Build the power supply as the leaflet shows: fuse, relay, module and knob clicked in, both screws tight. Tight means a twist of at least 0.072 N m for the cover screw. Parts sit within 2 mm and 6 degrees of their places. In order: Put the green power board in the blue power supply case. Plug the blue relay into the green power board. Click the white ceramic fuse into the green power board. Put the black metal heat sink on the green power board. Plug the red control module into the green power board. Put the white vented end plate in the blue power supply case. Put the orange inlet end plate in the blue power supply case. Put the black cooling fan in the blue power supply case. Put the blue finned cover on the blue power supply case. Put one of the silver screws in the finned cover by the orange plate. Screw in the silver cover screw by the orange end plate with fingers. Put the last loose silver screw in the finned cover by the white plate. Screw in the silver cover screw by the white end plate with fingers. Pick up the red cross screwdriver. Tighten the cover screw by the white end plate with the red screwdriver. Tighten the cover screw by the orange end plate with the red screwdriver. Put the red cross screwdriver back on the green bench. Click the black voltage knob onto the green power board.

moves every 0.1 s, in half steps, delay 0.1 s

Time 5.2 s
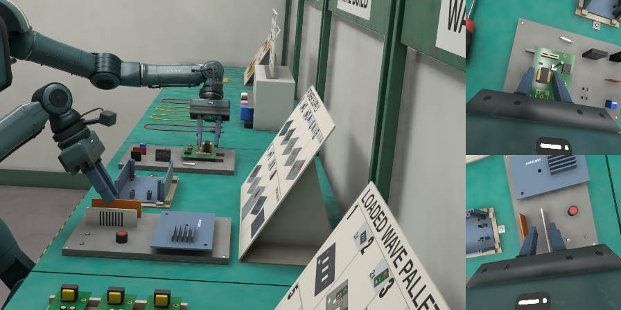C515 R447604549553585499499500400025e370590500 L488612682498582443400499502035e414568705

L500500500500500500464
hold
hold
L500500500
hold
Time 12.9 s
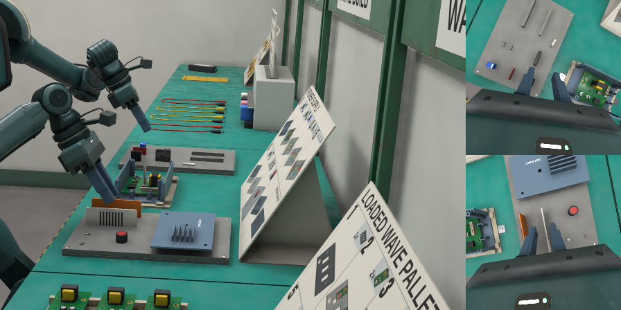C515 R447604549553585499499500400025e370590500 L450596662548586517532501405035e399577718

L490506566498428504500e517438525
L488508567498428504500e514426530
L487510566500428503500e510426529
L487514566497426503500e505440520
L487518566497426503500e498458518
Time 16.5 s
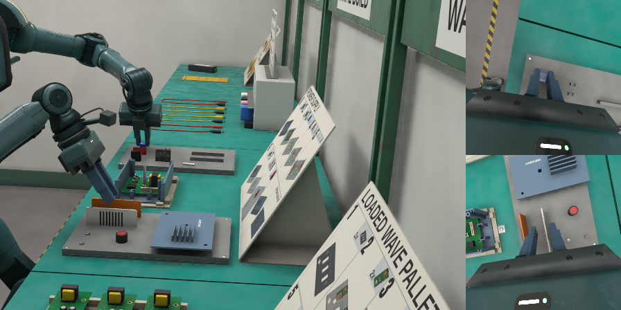C515 R447604549553585499499500400025e371590500 L443616695501588547600500499014e399556729

L502442466501534499500
L500442443500556500500e516464494
L502452431501570501500e522458488
L502464428501572501500
L502474425500574500500
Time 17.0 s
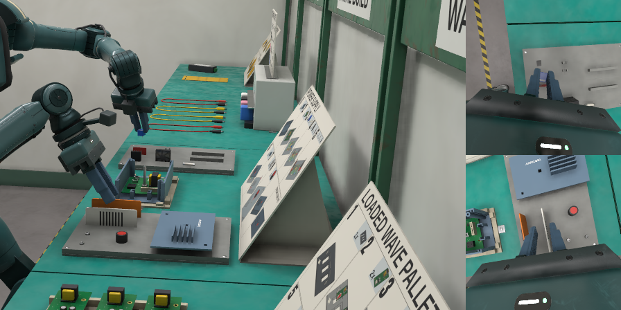C515 R447604549553585499499500400025e371590500 L444603684518588545593500463014e402549728

L502478428500574500500
L502482428499572501500
L502484428499572501500
L502486428500572500500e507488493
L502488428500574500500
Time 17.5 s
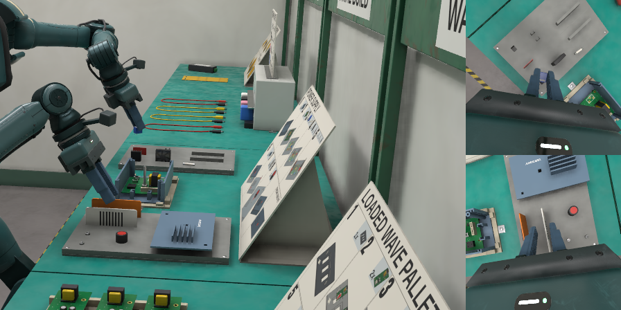C515 R447604549553585499499500400025e370590500 L445597663542588522545501411014e406546724

L502490425500574500500
L501494426499574501500
L502494428499572501500
L504496429500572500500
L502498428500574500500
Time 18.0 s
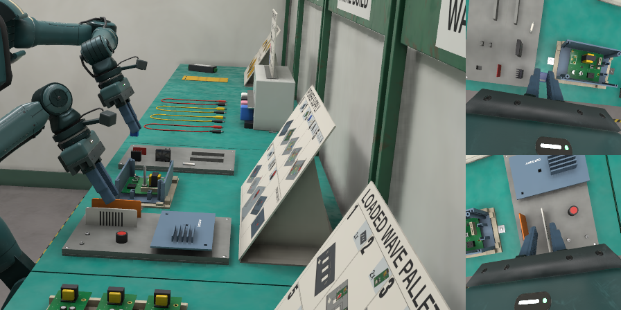C515 R447604549553585499499500400025e370590500 L446595646547588495487501401014e407545723

L501500426500574500500
L502502428499572501500
L502504428497572500500
L502508428499574499500
L502510428500574500500
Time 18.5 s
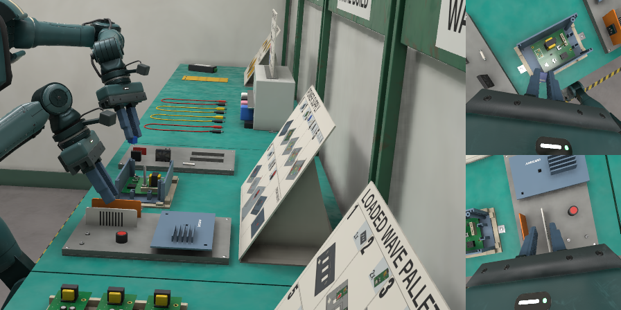C515 R447604549553585499499500400025e370590500 L447595625531589465425501434014e413546716

L504516427500574500500
L505524428499572499500
L503540435499566499500
L501552445500556500500
L500550467500534500500
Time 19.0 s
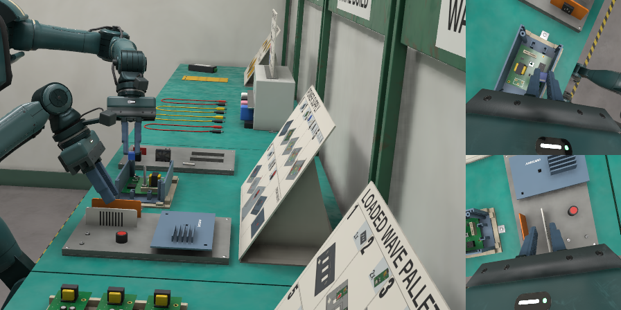C515 R447604549553585499498500400025e370590500 L448602607504589454400500491014e421552701

L501538489
L501522501
L500508503
hold
hold
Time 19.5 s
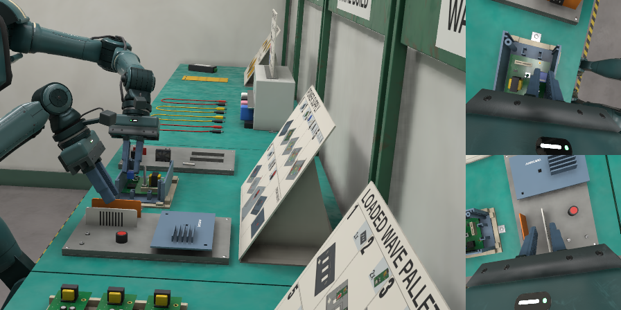C515 R447604549553585499499500400025e370590500 L449609605500589454400500501014e421555699

L500500500
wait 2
L501506499
L504512499e501498499
L504516499
L503514500
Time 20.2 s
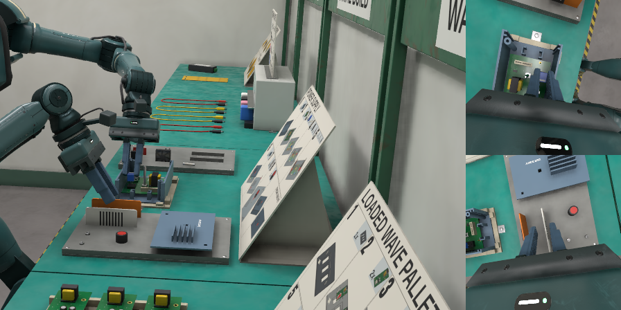C515 R447604549553585499499500400025e370590500 L449611604499589454400500501014e421555699

L500514500
L500514500
L500516500
L500518500
L500516500
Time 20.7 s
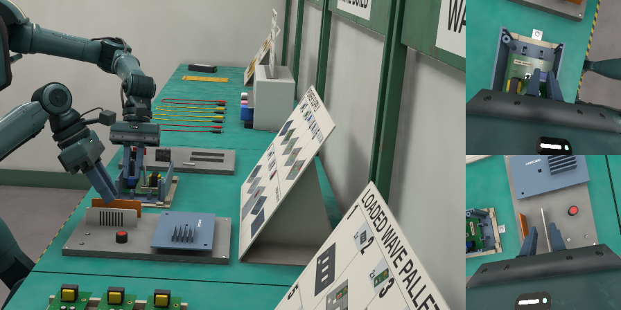C515 R447604549553585499499500400025e370590500 L449613604500589454400500501014e421556699

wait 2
L500506500
L500502500
L500498500
L500494500
hold
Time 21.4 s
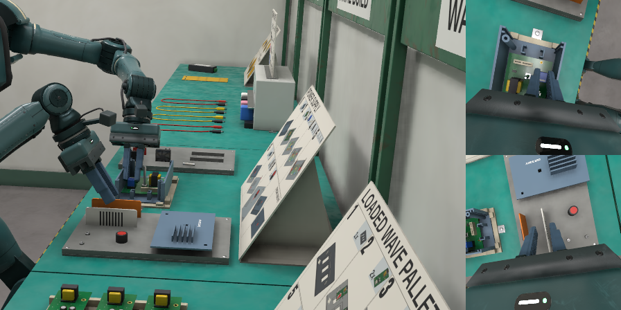C515 R447604549553585499499500400025e370590500 L449614604499589454400500501014e421556698

hold
hold
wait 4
L500502500
L500506500499500499514
L500504500499500499504
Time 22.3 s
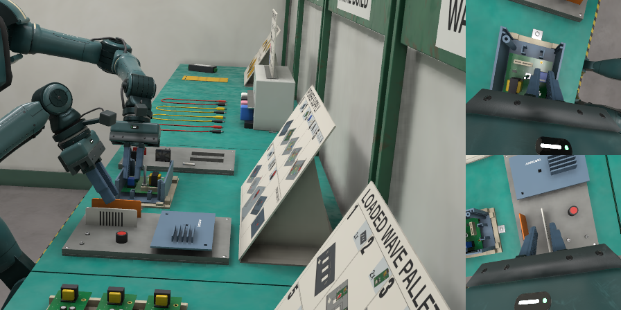C515 R447604549553585499499500400025e370590500 L449613604500589454400500501014e421556698

hold
hold
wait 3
L500480500
L501456504500498500500
L509426516500486500500
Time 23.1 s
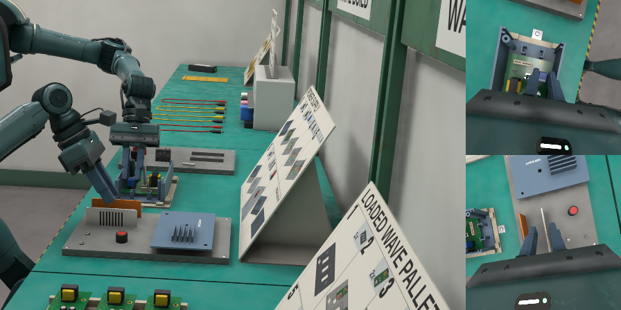C515 R447604549553585499499500400025e370590500 L449613604500588453400501501018e421556699

L520412534500472500506
L533426557497454500500
L543454572494440500500
L548478580493432498500
L548488580494430497500
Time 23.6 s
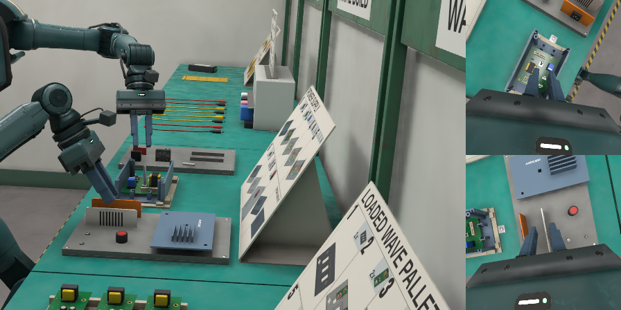C515 R447604549553585499499500400025e370590500 L456594617518587454407501464024e415546713

L548498580497430497500
L548506580497432497500e476494533
L548514580496432496500e477500529
L550520582496432496500e480508523
L550530582496430496500e487512515
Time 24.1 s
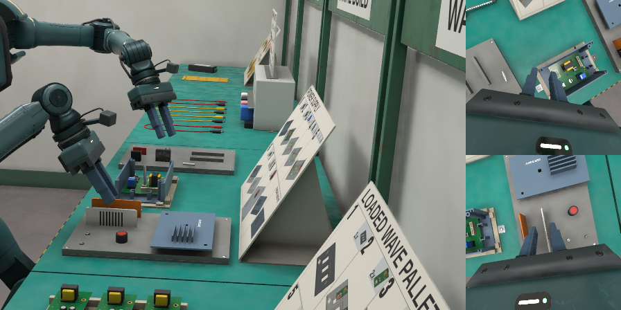C515 R447604549553585499499500400025e370590500 L468594637543585469440502420024e409545721

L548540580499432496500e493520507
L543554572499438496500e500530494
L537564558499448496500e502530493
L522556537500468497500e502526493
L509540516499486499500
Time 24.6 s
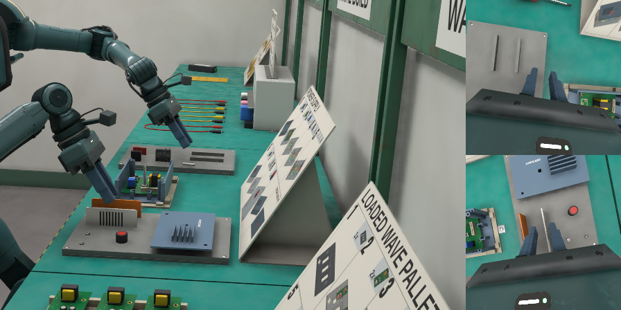C515 R447604549553585499499500400025e370590500 L479606657557582496492501400024e408551722

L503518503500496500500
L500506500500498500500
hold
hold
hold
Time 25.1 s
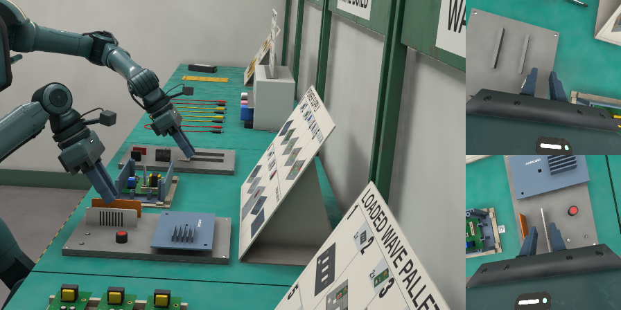C515 R447604549553585499499500400025e370590500 L480611659558582500499501400024e408554721

hold
hold
L499496501501512504500
L497494506501526510500
L495494513505546517500
